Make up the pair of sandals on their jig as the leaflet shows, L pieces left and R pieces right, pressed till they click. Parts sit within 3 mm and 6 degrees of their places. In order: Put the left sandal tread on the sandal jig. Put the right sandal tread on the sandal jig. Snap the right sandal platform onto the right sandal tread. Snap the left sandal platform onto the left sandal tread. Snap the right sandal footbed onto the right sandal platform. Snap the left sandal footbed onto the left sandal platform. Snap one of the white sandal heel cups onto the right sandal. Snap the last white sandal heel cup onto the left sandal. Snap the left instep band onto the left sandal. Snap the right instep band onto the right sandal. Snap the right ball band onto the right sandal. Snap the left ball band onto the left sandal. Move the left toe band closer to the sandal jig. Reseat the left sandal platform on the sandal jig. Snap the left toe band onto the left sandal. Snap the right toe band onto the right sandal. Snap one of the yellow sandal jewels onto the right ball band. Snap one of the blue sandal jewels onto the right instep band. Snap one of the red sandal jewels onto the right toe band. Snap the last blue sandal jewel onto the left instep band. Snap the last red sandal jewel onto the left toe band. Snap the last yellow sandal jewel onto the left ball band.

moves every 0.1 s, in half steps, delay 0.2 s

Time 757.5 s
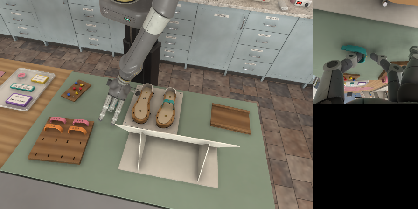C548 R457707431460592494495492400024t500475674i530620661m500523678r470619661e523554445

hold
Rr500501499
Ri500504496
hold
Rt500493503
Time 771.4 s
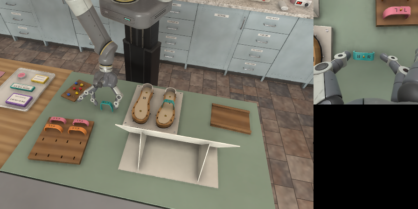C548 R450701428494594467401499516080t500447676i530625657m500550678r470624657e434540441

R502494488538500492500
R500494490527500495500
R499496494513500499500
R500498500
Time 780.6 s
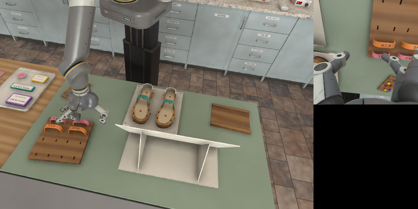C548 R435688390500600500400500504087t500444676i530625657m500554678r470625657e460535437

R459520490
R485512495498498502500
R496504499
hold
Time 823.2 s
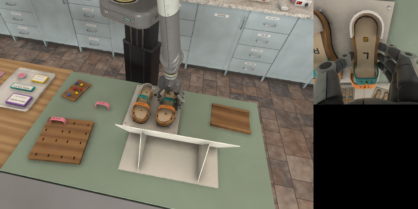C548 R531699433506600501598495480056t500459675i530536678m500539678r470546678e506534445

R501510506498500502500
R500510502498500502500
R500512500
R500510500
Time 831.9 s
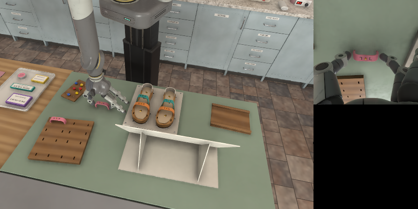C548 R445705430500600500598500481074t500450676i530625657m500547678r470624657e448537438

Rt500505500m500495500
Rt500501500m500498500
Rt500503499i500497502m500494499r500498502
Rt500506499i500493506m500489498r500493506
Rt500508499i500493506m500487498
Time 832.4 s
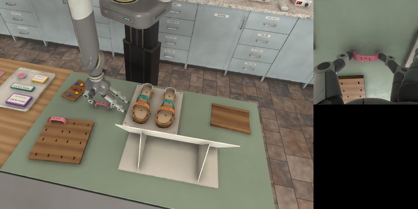C548 R445705430500600500598500481068t500453676i530624658m500544678r470624657e448537438

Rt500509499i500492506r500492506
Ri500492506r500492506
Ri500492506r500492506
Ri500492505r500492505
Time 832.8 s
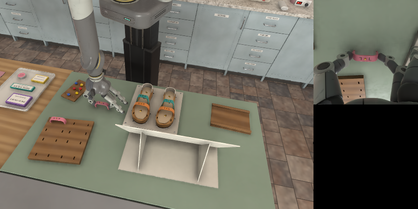C548 R445705430500600500598500481066t500453676i530614665m500543678r470615665e448537438

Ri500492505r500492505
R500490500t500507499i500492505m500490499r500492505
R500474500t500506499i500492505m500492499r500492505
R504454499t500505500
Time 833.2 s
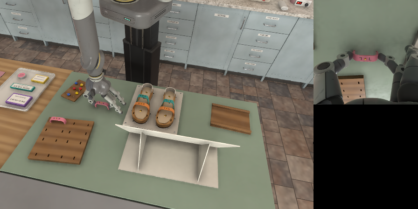C548 R445704430500600500598500481066t500453676i530605671m500543678r470605671e448537438

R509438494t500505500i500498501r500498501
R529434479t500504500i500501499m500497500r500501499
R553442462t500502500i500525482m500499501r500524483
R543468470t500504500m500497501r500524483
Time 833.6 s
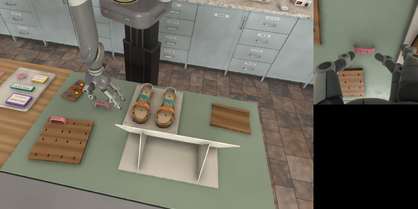C548 R448692428500600500598500481052t500459675i530600674m500535677r470601674e445525447

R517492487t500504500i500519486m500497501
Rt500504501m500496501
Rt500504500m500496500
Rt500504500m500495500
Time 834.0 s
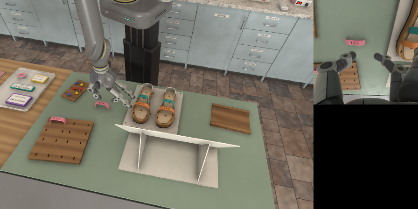C548 R454687424500600501598500481046t500463675i530624658m500532678r470623658e445523448

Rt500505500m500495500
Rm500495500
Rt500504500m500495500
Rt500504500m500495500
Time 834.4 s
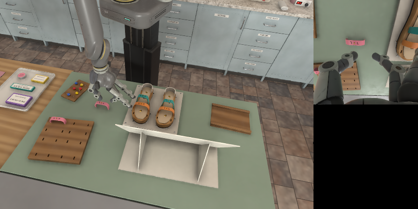C548 R454688424500600501598500481035t500468676i530624657m500526678r470624657e445523448

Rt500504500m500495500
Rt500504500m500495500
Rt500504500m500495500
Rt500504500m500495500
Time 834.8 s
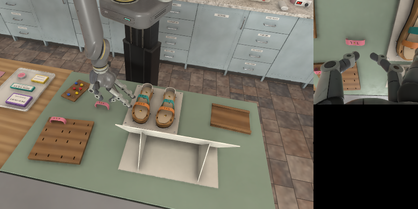C548 R454688424500600501598500481025t500472676i530624657m500520678r470624657e445523448

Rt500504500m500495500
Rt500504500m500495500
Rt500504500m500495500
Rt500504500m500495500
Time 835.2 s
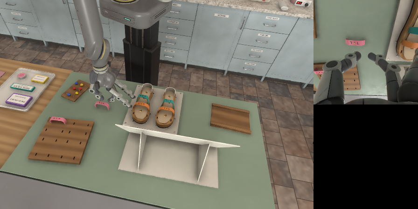C548 R454688424500600501598500481015t500476676i530624657m500515678r470624657e445523448

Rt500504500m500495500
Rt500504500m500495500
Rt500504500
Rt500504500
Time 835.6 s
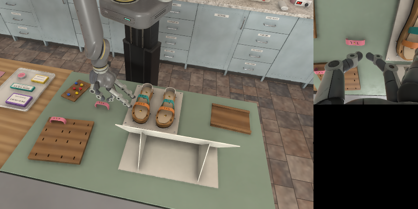C548 R454688424500600500598500481005t500481676i530624657m500509678r470624657e445523448

R495502503t500495500m500513500
R488504510t500486500m500522500
R479510514t500478500m500528500
R474514517t500473500m500529500
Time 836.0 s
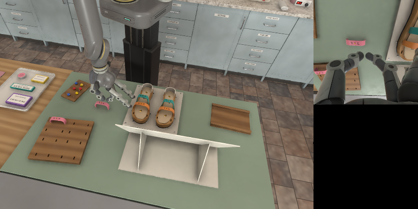C548 R452688425500600501598500481015t500479676i530624657m500517678r470624657e444523448

R472518519t500475500m500525500
R474520517
R479520514500502500500
R486518509
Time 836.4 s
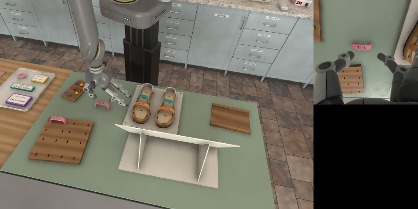C548 R447692429500600501598500481073t500451676i530624657m500548678r470624657e442526447

R493514507
hold
hold
hold
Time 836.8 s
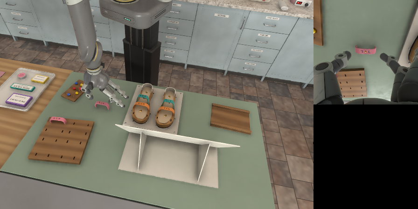C548 R445695430500600501598500480080t500448676i530624657m500551678r470624657e443528445

hold
R500514500
R500528500
R500536500498500502500
R500536502
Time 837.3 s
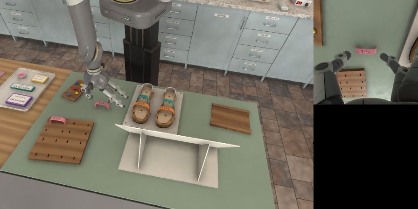C548 R444697431500600501598500480080t500448676i530624657m500551678r470624657e444531443

R502528500
R498520500500500500500
R498512500
hold
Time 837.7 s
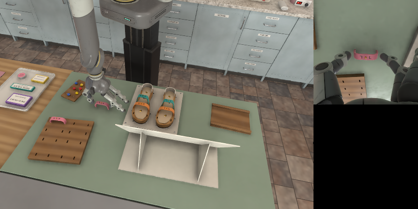C548 R445704430500600500598500480080t500448676i530624657m500551678r470624657e449537438

hold
hold
Rt500504500m500496500
R500498502t500505500m500495500
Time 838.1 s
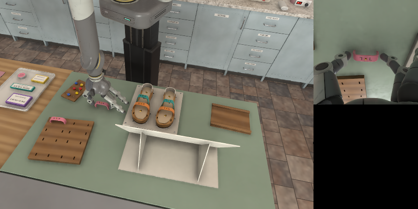C548 R445705430500600500598500480080t500448676i530624657m500551678r470624657e449538437

Rt500505500m500495500
Rt500505500m500495500
Rt500505500m500495500
Rt500505500m500495500
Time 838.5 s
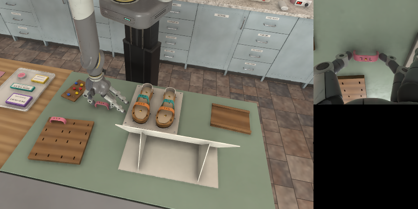C548 R444705431500600500598500480072t500451676i530624657m500547678r470624657e449537438

Rt500502500m500497500
Rt500504500i500494505m500492499r500494505
Ri500493506r500493506
Rt500505499i500492506m500491498r500493506
Rt500506499i500492506r500492506
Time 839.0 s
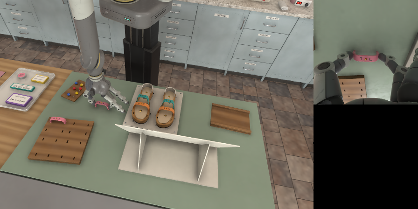C548 R444705431500600500598500480067t500454676i530622659m500544678r470622659e449537438

Ri500492506m500492499r500492506
Ri500492505r500492506
R500498500i500492505r500492505
R500482500i500492505r500494504
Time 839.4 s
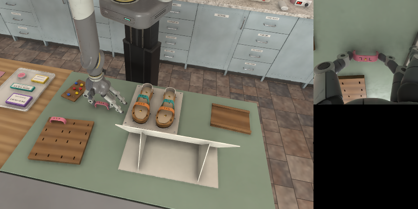C548 R444705431500600500598500480066t500454676i530612667m500544678r470612667e450537438

R502462500i500493504
R507444495i500494503r500496502
R519434488
R545436469
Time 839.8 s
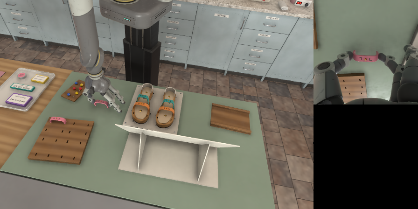C548 R445699430500600500598500480067t500454676i530603672m500544678r470606671e447530443

R569448453r500497501
R584468442
R590486439
R593498444500498500500
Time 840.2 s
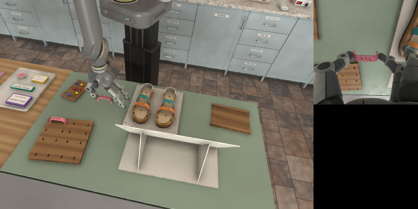C548 R454687424500600499598500480067t500454676i530600673m500544678r470602673e447522448

R598500449
R604500460
R606500471
R608500481
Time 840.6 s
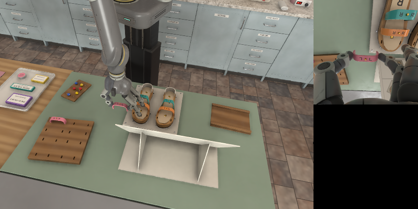C548 R478685410499600500598501481066t500454676i530600673m500544678r470600674e460526443

R608500492
R610502502498498500500
R609504506
R598514508
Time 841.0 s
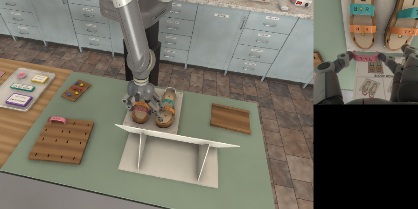C548 R502686407499600500598501481066t500454676i530600673m500544678r470600674e476528441

R584524507
R554530505
R528530502
R510518502
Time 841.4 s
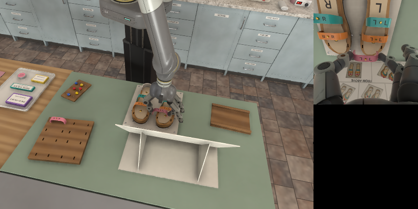C548 R523690408499600499598501481066t500454676i530600673m500544678r470600673e490534439

R500504500
R498498500
hold
Rt500508499i500502499m500487498r500502499
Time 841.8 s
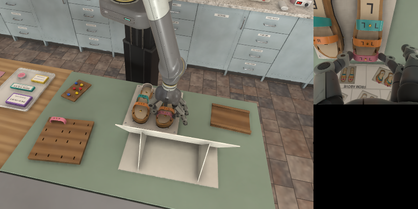C548 R525693408499600499598501481066t500454676i530600673m500544678r470600673e491536439

R500504500t500517497i500504498m500474494r500504498
R498510502t500528493i500502499m500459487r500502499
R498512502t500531492i500498501m500455485r500498501
R500512500498502500500t500531492i500495503m500455485r500495503
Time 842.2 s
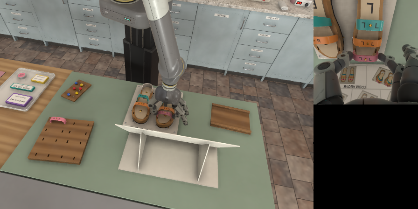C548 R525694408499600499598500481064t500455676i530603672m500542678r470603672e491537438

R500512500i500494503r500494503
R500510502500500500500r500495502
Ri500497502
hold
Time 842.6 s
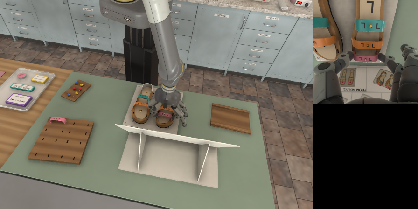C548 R525696408499600498598500481064t500455675i530598675m500542678r470598675e493538438

hold
hold
hold
R500506500
R500514500
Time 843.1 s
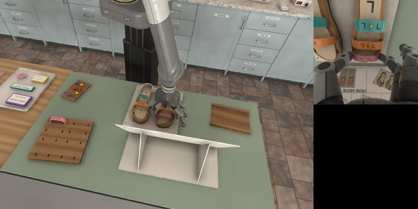C548 R525697408499600498598500481064t500455675i530596676m500542678r470595676e493538438

R500516500r500499501
R500516502
R500522502
R500526500
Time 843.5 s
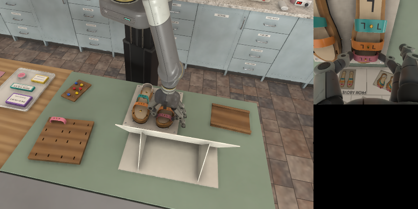C548 R525698408499600498598500481064t500455675i530596676m500543677r470595676e494540437

R498526500
R498524502
R498514502
R500506502
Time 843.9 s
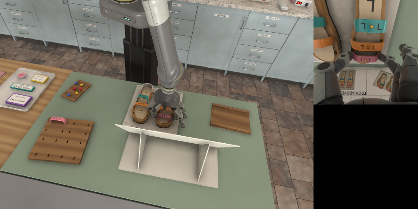C548 R525699408500600498598499481064t500455675i530596676m500542677r470594676e493540437

R500504502
hold
hold
R500502502t500516497m500476495
Rt500501500m500499500
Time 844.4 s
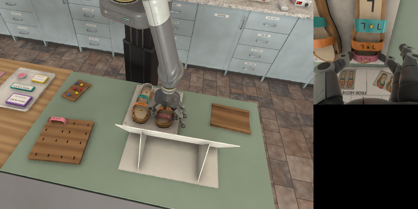C548 R525698408499600498598500481064t500455675i530596676m500542678r470594676e493540437

R500502502t500498500m500501500
Rt500497500m500502500
Rt500497500m500503500
R498498500t500494500i500508496m500506500r500509496
R498476500t500493500i500516491m500506500r500517491
R496454501500502500500t500495500i500517490r500520488
R481434504500514500500i500515490r500519487
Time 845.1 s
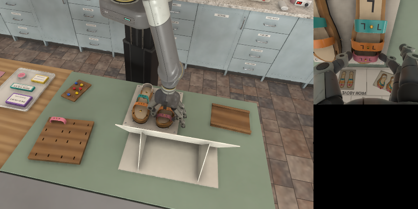C548 R525698409499600499598500481075t500450675i530599675m500548678r470599675e493538438

R460424508500528500500i500513490r500514490
R438440512502542500500t500501500i500511491r500509493
R421466514502552500500r500504496
R414482513502556500500i500504496r500502498
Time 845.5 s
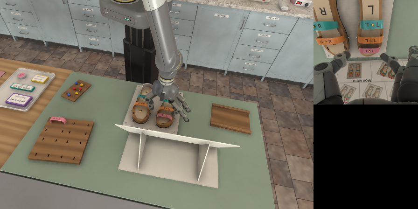C548 R518683410499600498594500466082t500446675i530619662m500551678r470622660e485525444

R415490515502558498500r500503498
R415496517500558500500r500505496
R415498515500556500500r500503497
R418500514502556500500r500501499
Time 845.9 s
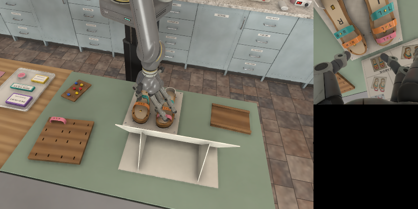C548 R499679413499600499570500429081t500447675i530624657m500551678r470623659e478519448

R414502511502556500500
R414502509500556500500
R417502507500556500500
R416502503500556500500
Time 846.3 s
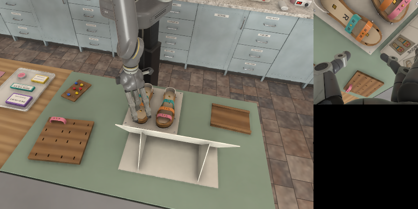C548 R480679416499600500533500406081t500447675i530624657m500551678r470625657e469517449

R416502501500556500500
R417502497500556500500
R417502495500556500500
R418502493500556500500
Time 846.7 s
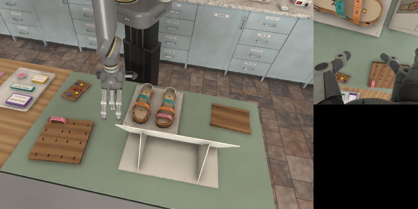C548 R462680417500600500489500401081t500447675i530624657m500551678r470625657e459517450

R417500489500556500500
R417500485500556500500
R418502483500556500500
R416502481500556502500
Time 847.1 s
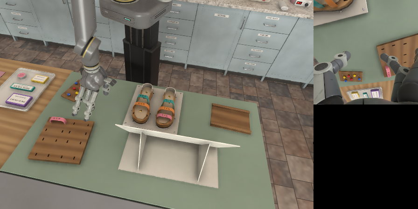C548 R443680415500600500447500415081t500447675i530624657m500551678r470625657e449519450

R417502479500556502500
R419504477500556500500
R417506477500556500500
R419512475498554502500
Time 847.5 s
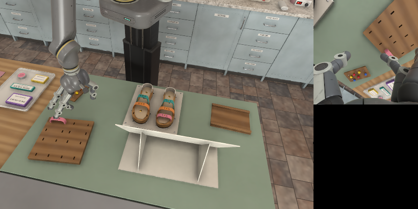C548 R424680410500600501415500447081t500447675i530624657m500551678r470625657e443523449

R419518477498554502500
R423530478500554500500
R429544479500548500500
R454546486498530502500
